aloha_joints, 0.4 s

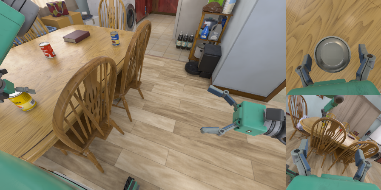R joints 120 36 29 125 72 -44 -5, 392 -56 1021, 3 100 -7, 96 -1 28, 116. L joints 108 26 -62 103 113 -50 85, 282 789 841, 30 32 -90, 73 -68 0, 116. Torso joints 304. Base. Head 22 46. Camera 118 32 1308, 64 25 -73, 37 -93 0
[1.887, 0.447, -1.085, 1.796, 1.967, -0.870, 1.480, 1.00, 2.098, 0.623, 0.514, 2.182, 1.256, -0.772, -0.089, 1.00, 0.304, 0.000, 0.000, 0.000, 0.378, 0.808]

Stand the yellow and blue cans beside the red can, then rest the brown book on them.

[1.887, 0.446, -1.084, 1.796, 1.965, -0.868, 1.482, 0.65, 2.098, 0.623, 0.514, 2.182, 1.256, -0.772, -0.089, 1.00, 0.304, 0.000, 0.000, 0.000, 0.378, 0.808]
